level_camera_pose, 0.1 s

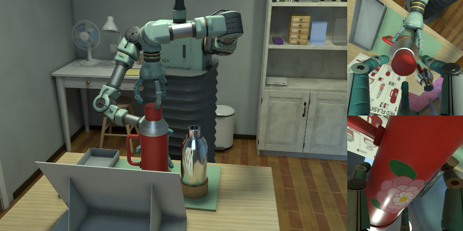R -59 653 1301, 16 0 -99, 99 0 16, 142, tips 0 -86 145, 73 42 145, -73 42 145. L -78 446 1291, 0 100 0, 64 0 77, 80, tips 0 48 147, 41 -24 146, -41 -24 147. Base. Camera 778, 0 36 93, 100 1 0
R485663575516500401599500516142t500500500i500500500m500500500 L480611573500600500564500577080t500500500i500500500m500500500 B500500500

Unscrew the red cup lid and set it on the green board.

R486663574516500401599500516142t500503501i497498501m503498501 L480614573500600500565499576080t500501500
